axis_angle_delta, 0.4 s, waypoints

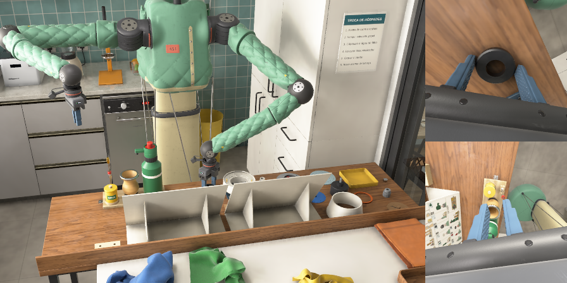R 498 -513 1233, 0 0 -100, -94 -34 0, 22. L 495 60 813, 0 -1 -100, -64 77 0, 65. Base. Camera 2303 -352 2081, -85 20 -48, 23 97 1

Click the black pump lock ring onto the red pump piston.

right position: 0.0 0.0 0.0
left position: 0.0 0.0 0.8; rotation: -0.16 0.84 0.52 0.1; gripper: 4.7
base: 0.0 0.0 0.0
